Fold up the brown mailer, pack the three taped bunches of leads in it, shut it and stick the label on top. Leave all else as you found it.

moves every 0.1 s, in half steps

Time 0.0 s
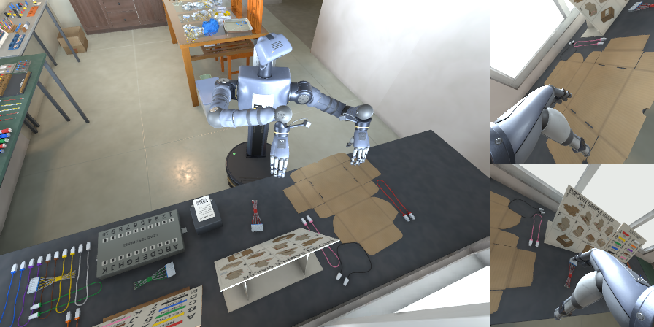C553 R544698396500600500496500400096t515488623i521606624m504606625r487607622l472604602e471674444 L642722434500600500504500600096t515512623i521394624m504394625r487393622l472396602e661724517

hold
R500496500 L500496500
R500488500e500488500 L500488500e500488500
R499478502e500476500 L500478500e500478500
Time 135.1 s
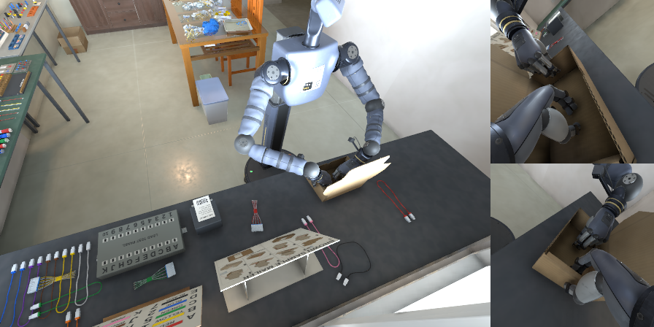C553 R597743398501600496592501540004t517535622i522554622m506554621r490543554l478541551e504687414 L632750416500600498588501548023t513472623i523431625m506436624r490460561l479461556e684696497

Lr500500497l500499498
hold
Rt501521492i500498499m500499500 Li500504500r500499497l500499498
R497550498509502505500t501519493i500499499
R497550498508502507500t501517494m500500501
R495550497508502507500t501516495i500499500 Lt502497500r499499498l500499498
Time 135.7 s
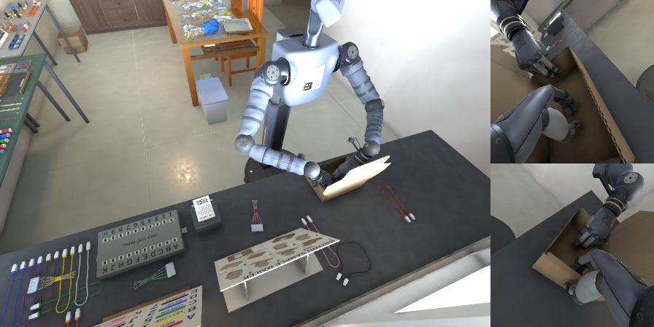C553 R597743398500600495592502540005t517535623i522555622m506555622r490543553l478541551e504687414 L632750415499600498588502548018t515467622i523433624m506436624r491459558l479459553e684696497

R495550497508502507500t500515495i500500501m500501500 Lt501500500i501501500m500499500r499499499
Lt501501501l500499500
Lt501502501r500499501l500500501
Rt500515495 Li500501501m500499501r500500502l501501502
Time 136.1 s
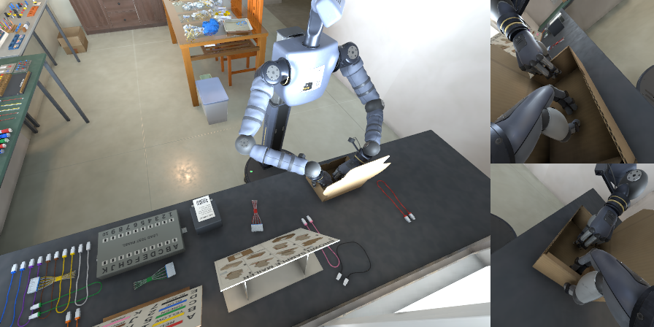C553 R598743398498600494592504540006t517534623i522555623m506555622r490543553l478541551e505687414 L632750415499600498588502548018t515467622i523433624m506436624r490458557l478458552e684696497

Lr500500502l501501502
Lt500503502r500501502
Ri500500499 Lt500503501m500499500r500500502l500501502
Rt500514496 Lt500504501
Lt500505501m500499500r500500502l500501502
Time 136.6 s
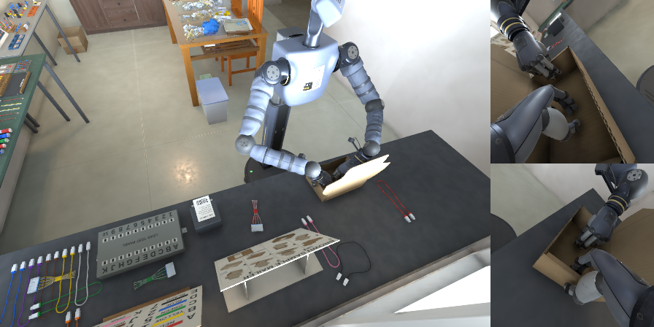C553 R598744398498600494592504540006t516534623i522555622m506555622r490543553l478541551e505687414 L632750415499600498588502548018t515467623i523433625m506434625r490458560l478460555e684696497

Rt500513496i500501500m500501501 Lm500499500r500501502
Rt500507498i501505501m500505502r500499503l501500501 Lt500505502i501499501r500501503l501500502
R493542496t499497501i501510503m501510503r500498507l501498506
Rt499493501i501511503m501511503r500497512l501498505 Lr500500502
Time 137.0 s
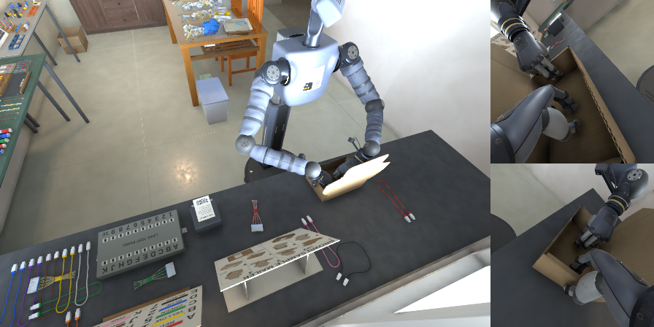C553 R598744398498600495592504540017t516531624i523562625m506563624r490542552l478540554e505687414 L632750415499600498588502548019t515467623i523433625m506433625r490460563l479460557e684696497

Rt499493501r500498514 Lt500506501l500500501
Rt499495500r500499515l500500502
Rt499498500r500500515 Lr500500501
Rr499500516l501500502 Ll500500501
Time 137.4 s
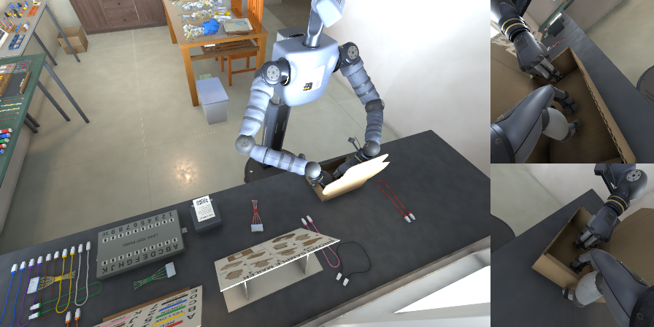C553 R598744398499600495592503540027t515525624i523567626m507568625r491541556l478539557e505688414 L632750415498600498588502548019t515468623i523434625m506433625r490459565l479461558e684696497

R489540496509502505500t500501500r499500516l501500502
Rr499501516
R490542497r500501516
Rr500502517
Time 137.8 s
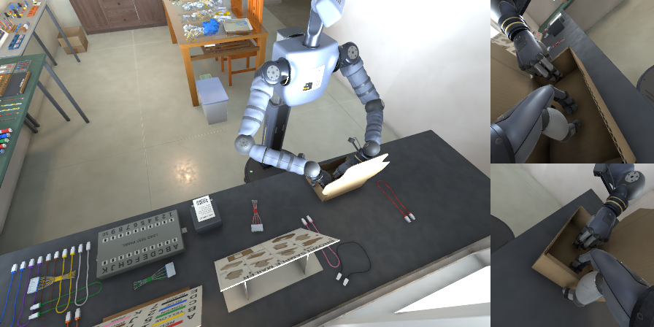C553 R598743398500600494592502539026t515526624i523567626m507568625r490540559l478539559e504687414 L632750415498600498588502548019t515468623i523434625m506433625r490459565l478461559e684696497

R493526496r499502517 L509518505
R495490497511500504500r499503518 L508480502e515482497
R495452497511500502500t500497500i500503500m500503500r499503516 L506440501
R491418495509500501500r500504511 L502406497t500502501m500499501r500500501l500500501
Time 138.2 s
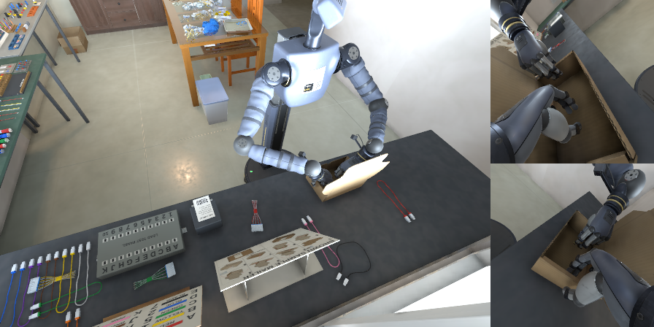C553 R597736397499600498592501539029t515525624i523569626m507569625r490542577l479539559e502686413 L633742415500600500588500547025t515473624i524432626m506433625r490459565l478461559e687693497

R472404488505500499500r500500496 L507404509500500500500t500504501i500497500m500496501
R440422479r500498490 L523416525499494502500
R432450474r500498489 L542434539498488503500
R459478483 L557452549498484508500
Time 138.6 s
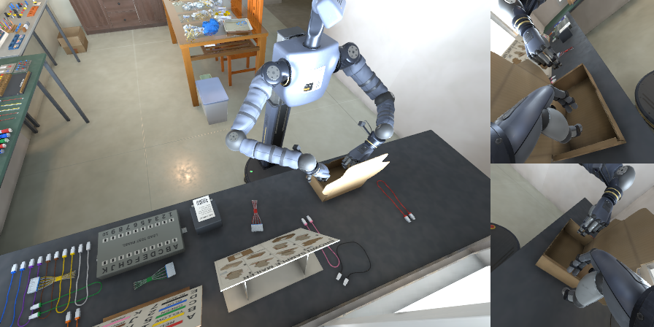C553 R586721393500600500592500539032t515523624i523570626m507571625r490540568l479539559e494678412 L639724421498600498585503552032t515476625i524430626m506429626r490459566l478461560e694687501

R490496494 L556470547498484508500
L534486529
L511498509
hold
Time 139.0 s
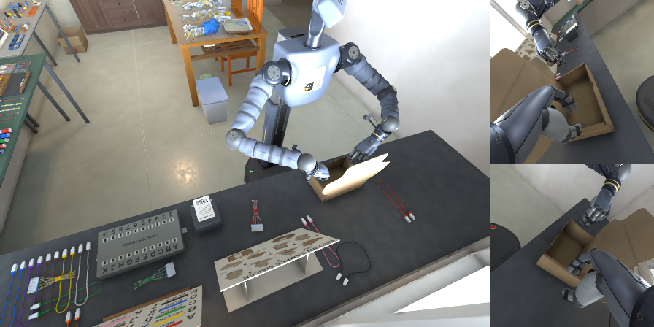C553 R586721393500600500592500539032t515523624i523570626m507571625r490540567l479539559e493677412 L645721426495600497582505557032t515476625i524430626m506429626r490459566l478461560e699684511

hold
hold
hold
L501502503
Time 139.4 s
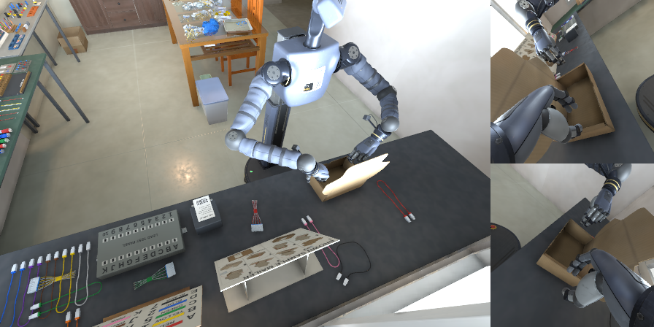C553 R586721393500600500592500539032t515523624i523570626m507571625r490540567l479539559e493677412 L645722426495600497582505557032t515476625i524430626m506429626r490459566l478461560e699684511

R499502502 L501502503
hold
hold
hold
Rt500499500i500501500
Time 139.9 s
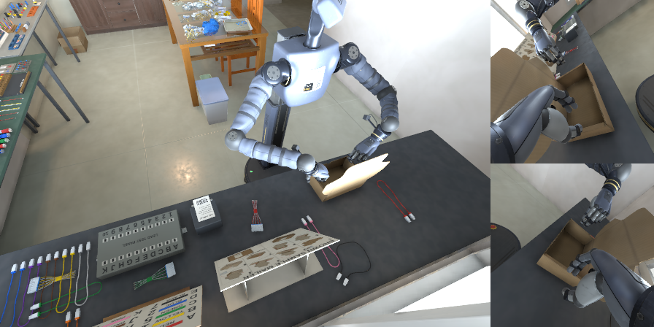C553 R585721393500600500592500539032t515523624i523570626m507571625r490540567l479539559e493677413 L645722427495600497582505557032t515476625i524430626m506429626r490459566l478461560e699684511

Rt500493501i499508501m499493495
Rt500482502i497520502m498478481
Rt500474501i494527500m499476465
Rt501474498i495523497m501483460
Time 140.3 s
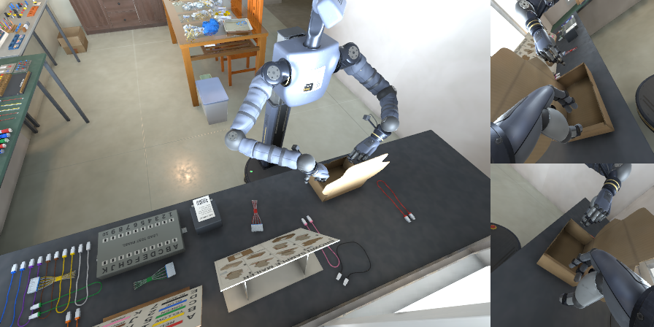C553 R585721393500600500592500539049t515506626i520591628m505550605r490540567l479539559e493677413 L645722427496600497582505557032t515476625i524430626m506429626r490459566l478461560e699684511

Rt501482497i495515496m501494473
Rm501499485
Rt500496499m500499494
hold
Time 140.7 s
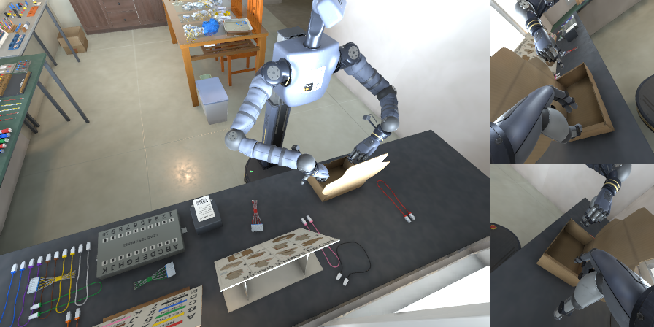C553 R585721393500600500592500539070t515488623i516604624m506544576r490540567l479539559e493677413 L645722427496600497582505557032t515476625i524430626m506429626r490459566l478461560e699684511

Rm500500499
Lt501501500i500499500
Lt500507501i499492501m499507495
Lt500519502i496480502m499521480
Lt500528500i494472500m499524465
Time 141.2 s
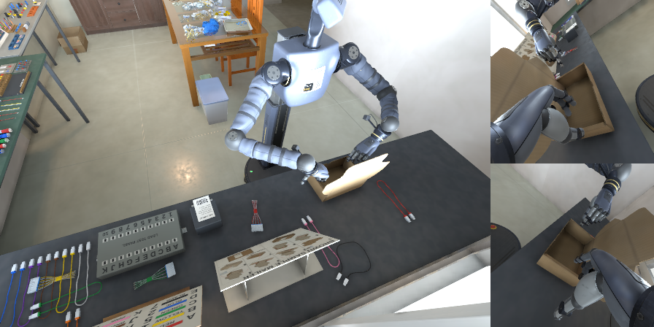C553 R585721393500600500592500539071t515488623i516604624m506544575r490540567l479539559e493677413 L645722427496600497582505557044t515489627i521415628m505445612r490459566l478461560e699684511

Lt500526497i493477497m500517460
Lt501518496i497485496
Lt500509498i497493498m501502488
Lm501501494
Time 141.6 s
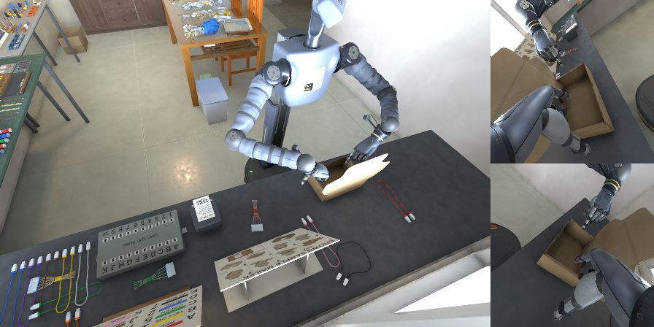C553 R585721393500600500592500539071t515488623i516604624m506544575r490540567l479539559e493677413 L645722427495600497582505557071t515512623i516395624m506457578r490459566l478461560e699684511

hold
Lm500500497
R490502497500502500500t500506501i500493501 L506500506500494500500t500494501i500512501
R467504485500506500500t500511501i500488501 L522500518500480500500t500486501i500517499
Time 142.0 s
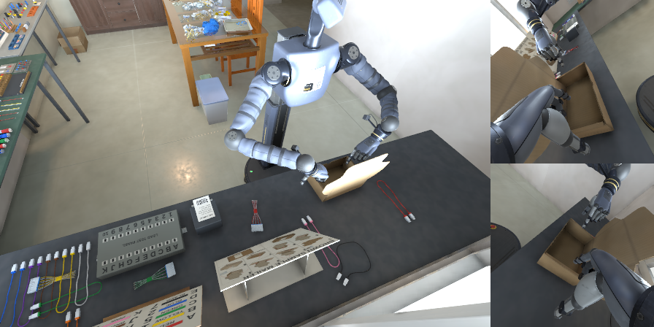C553 R584722392500600500592500538064t515492624i516599626m506544575r490540567l479539559e493677413 L646722427496600497580505560064t515508624i515402625m506457575r490459566l478461560e699684512

R447508476499508497500t500513501i500488501 L535502527500470500500t500485499i500515496
R437510473499508497500t500511497i500493498 L538502534498466499500t500488494i500513485
R436510474500508500500t499511491i499492489 L541502533500466500500t500489488i501512485
R437510473500510500500t500513483i500489483e459476518 L542502531500466500500t501489485i501510489
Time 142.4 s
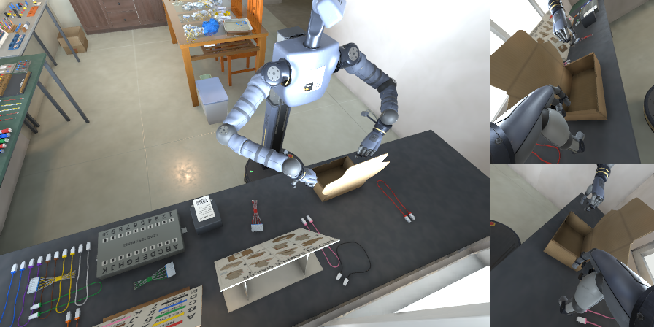C553 R571724387501600500595499533040t515508619i515584620m506544575r490540567l479539559e484674417 L654722434497600496563505578035t515490616i516422610m506457575r490459566l478461560e702681525

R437510473501510498500i501490484 L542504531500466500500t501488488i501509496
R437510473501508498500t501511491i501491492 L541504533500466500500t501489493i500502499
R437508473500508500500t500501499i500500501m500500499 L541502533500464500500t500497498i500503500
R437510473500510500500t501507498i501495498m500500498r500500498l500500499 L542502531500464500500t500498500i500501500
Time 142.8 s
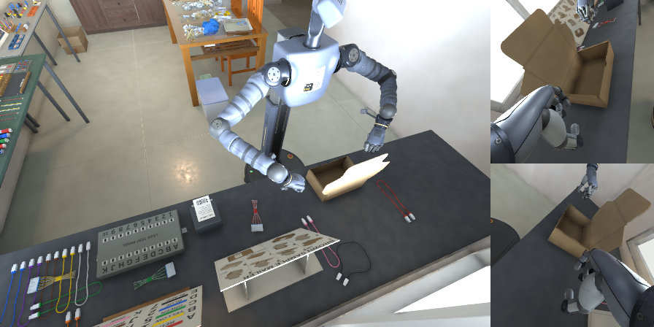C553 R558726381502600500597498526027t516518608i516576610m506544574r490540567l479539559e476670421 L663723441498600495541506591022t516480607i517428608m506457575r490459566l478461560e705676537

R437510473500510500500t501504499i501496499m500500499r500500499l500500501 L540502530500466500500t500500499i501504499m500500499r500500499l501500499
R437510473500508500500t500502498i500499498m500500501l500500501 L540504530500466500500t500501500i500501500r500501500l501500500
R439510474500508500500i500498500m500500501 L542504531501466498500t500500499i500502499
R439510474500508500500t500505499i501492498m500500498r500500498l501500498 L541502533501466498500t501494499i501505498m500500498r500500498l500500498
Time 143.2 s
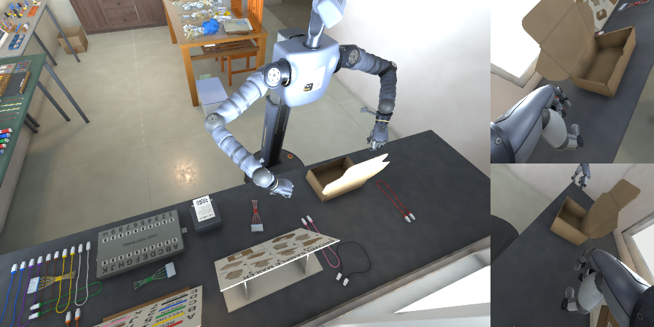C553 R544728375502600500598498520022t516521606i517572607m506544574r490540566l478539560e471666425 L672723448499600495516505599021t516480606i517430607m506457574r490460566l479461559e705670547

R437510473500510500500t500502500i500498500m500499500r500500501l501500500 L533500526500472500500t500499500i500501500m500500501r500499500l500501500
R437510473501510498500t501504499i501496499m500500499r500500499l500500499 L517500515500484500500t500499501i499498501m500500501r500500501l500500501
R437510473501508498500t500499501i499503501m500500501r500500501l500500501 Lt500501501l500500501
R437512473500508500500 L500502500i500498500
